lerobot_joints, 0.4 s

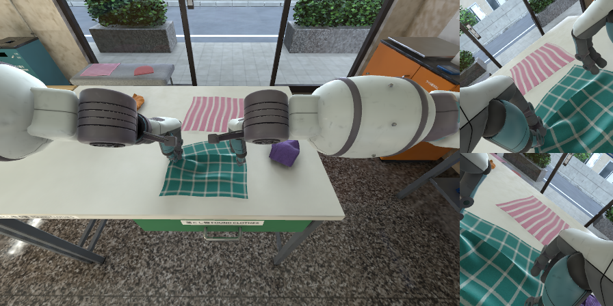R joints 118 42 -91 131 46 -83 83, 620 -25 849, 0 1 -100, 99 15 0, 36, tips 20 29 153, 31 86 155, 6 85 155. L joints 145 59 -121 138 49 -64 83, 601 166 866, 2 0 -100, -99 14 -2, 0, tips 20 -50 154, 31 -59 154, 5 -60 154. Torso joints 323. Base. Head 0 48. Camera 246 0 1270, 67 0 -74, 0 -100 0
{"right_j1.pos": 117.7, "right_j2.pos": 42.1, "right_j3.pos": -91.3, "right_j4.pos": 131.3, "right_j5.pos": 46.0, "right_j6.pos": -83.2, "right_j7.pos": 83.2, "right_grip.pos": 30, "right_thumb_x.pos": 20.3, "right_thumb_y.pos": 29.5, "right_thumb_z.pos": 152.8, "right_index_x.pos": 30.8, "right_index_y.pos": 86.3, "right_index_z.pos": 154.8, "right_middle_x.pos": 5.6, "right_middle_y.pos": 85.2, "right_middle_z.pos": 154.5, "left_j1.pos": 145.4, "left_j2.pos": 59.3, "left_j3.pos": -120.6, "left_j4.pos": 138.3, "left_j5.pos": 48.7, "left_j6.pos": -64.4, "left_j7.pos": 82.9, "left_grip.pos": 0, "left_thumb_x.pos": 19.8, "left_thumb_y.pos": -49.9, "left_thumb_z.pos": 153.7, "left_index_x.pos": 30.6, "left_index_y.pos": -59.2, "left_index_z.pos": 153.9, "left_middle_x.pos": 4.6, "left_middle_y.pos": -59.7, "left_middle_z.pos": 154.4, "t1.pos": 322.7, "forward.pos": 0.0, "left.pos": 0.0, "turn_left.pos": 0.0, "pan.pos": 0.1, "tilt.pos": 48.0}

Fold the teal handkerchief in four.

{"right_j1.pos": 116.6, "right_j2.pos": 42.0, "right_j3.pos": -92.6, "right_j4.pos": 131.0, "right_j5.pos": 43.9, "right_j6.pos": -82.3, "right_j7.pos": 83.8, "right_grip.pos": 29, "right_thumb_x.pos": 21.8, "right_thumb_y.pos": 30.6, "right_thumb_z.pos": 153.9, "right_index_x.pos": 29.9, "right_index_y.pos": 85.7, "right_index_z.pos": 155.0, "right_middle_x.pos": 5.7, "right_middle_y.pos": 85.4, "right_middle_z.pos": 154.5, "left_j1.pos": 145.3, "left_j2.pos": 59.3, "left_j3.pos": -120.7, "left_j4.pos": 138.3, "left_j5.pos": 48.6, "left_j6.pos": -64.3, "left_j7.pos": 82.9, "left_grip.pos": 0, "left_thumb_x.pos": 25.6, "left_thumb_y.pos": -84.2, "left_thumb_z.pos": 138.2, "left_index_x.pos": 27.9, "left_index_y.pos": -39.0, "left_index_z.pos": 144.1, "left_middle_x.pos": 6.7, "left_middle_y.pos": -50.0, "left_middle_z.pos": 149.0, "t1.pos": 323.5, "forward.pos": 0.0, "left.pos": 0.1, "turn_left.pos": 0.0, "pan.pos": 0.2, "tilt.pos": 48.0}
